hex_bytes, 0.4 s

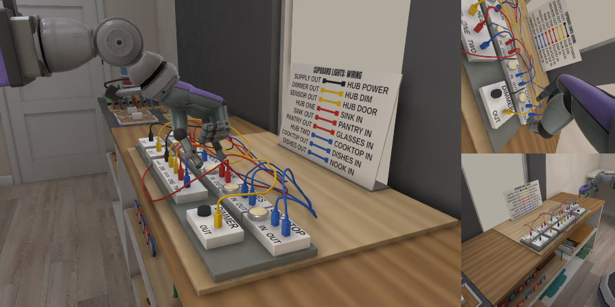R -38 192 594, 30 91 -27, 68 -1 73, 19, tips 15 21 122, 15 74 123, 6 36 87, -9 32 78, -18 32 70. Base. Camera 1212, 0 30 95, 100 1 0

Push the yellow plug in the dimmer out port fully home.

759803671800800800B3C8007E9807800814801800800800800800800800800800800800800
